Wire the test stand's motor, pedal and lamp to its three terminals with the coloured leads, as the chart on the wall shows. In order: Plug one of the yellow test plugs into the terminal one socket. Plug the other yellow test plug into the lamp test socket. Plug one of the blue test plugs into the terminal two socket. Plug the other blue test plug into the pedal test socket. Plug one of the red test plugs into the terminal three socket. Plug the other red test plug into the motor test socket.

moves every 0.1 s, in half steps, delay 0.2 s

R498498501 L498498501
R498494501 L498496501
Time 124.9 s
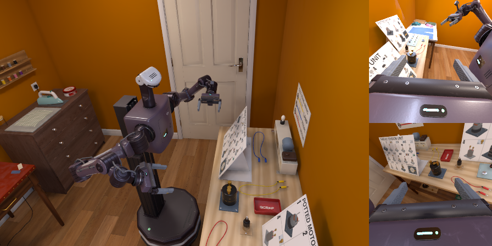C534 R466694431580550534527521406110e358694453 L519687552480521404402495519110e486716663

R498486501e500486500 L499486503e500486500
R499474503e500472500 L497472504e498472501
R497460504e500462500 L496460502e500462500
R496450502e501458497 L498452501e504456500
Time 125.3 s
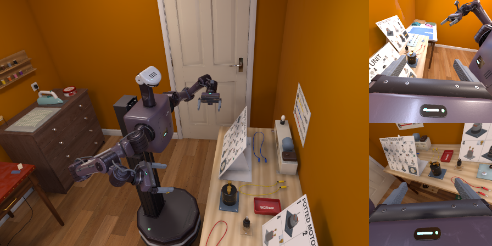C534 R466692431580550534527521406110e358693453 L520685552480521404402495519110e486715663

R498452501e503458496 L498452501e504456500
R498458501e501460497 L498458501e500458500
R498456501e500458500 L498458501e498458501
R498456501e500458500 L497456504e500458500
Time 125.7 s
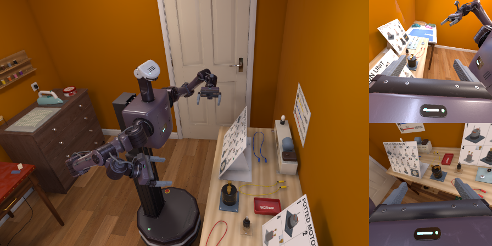C534 R466682431580550534527521406110e358684453 L519674552480521404402495519110e487706663

R498458501e500460500 L497458504e500460500
R499460503e500462500 L498460501e500460500
R499460503e500462500 L498462501e500460500
R498462501e500462500 L498462501e500462500
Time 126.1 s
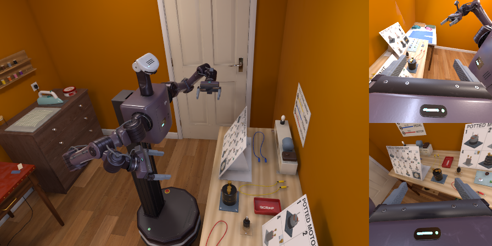C534 R466673431580550534527521406110e358675453 L519665552480521404402495519110e487696663

R496462502e500464500 L498462501e500464500
R496464502e500464500 L497462504e500464500
R498464501e500464500 L497464504e498464501
R498466501e500466500 L498468501e498466501
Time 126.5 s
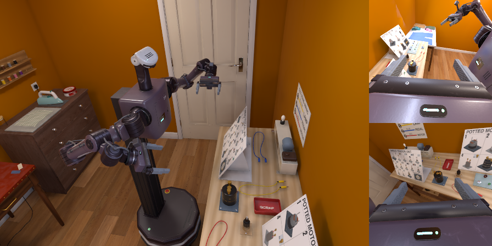C534 R466664431580550534527521406110e358666453 L519657551480521404402495519110e487688663

R499474503e499470503 L498476501e497470499
Re497482504 L498488501e496484497
Le497496499
R496498502
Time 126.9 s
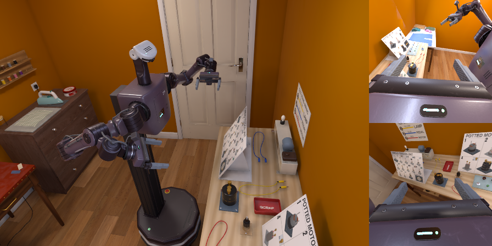C534 R466658431580550534527521406110e358659453 L519651552480521404402495519110e486681663

hold
hold
R494518492497506504493 L516498496
R490536485496510506476 L533498490
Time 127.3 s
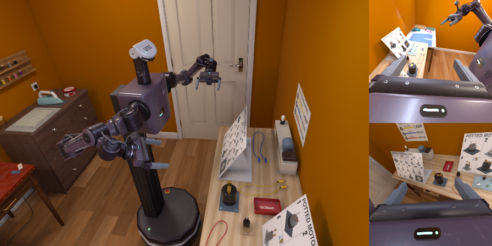C534 R466658431580550534527521406110e358658453 L519651551480521404402495519110e486680663

R492536484496510504500 L534500487e512444514
R493530486496510504500 L527502487502502499500
R490526485496510504500 L522502487
R491528487497508504500 L520500486e513452504
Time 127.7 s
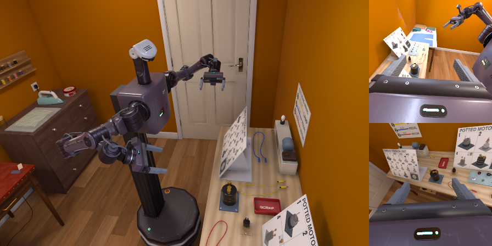C534 R465665427580553527520519404090e356658456 L526651549480522405402495520110e488672665

R491528487498508505500 L522502487501500502500e519466497
R491528487496508506500 L526502489503500501500e531492487
R489536483495512507481 L519510479505502502488e551528468
R487554475493516508500 L501524457513508503500e580550440
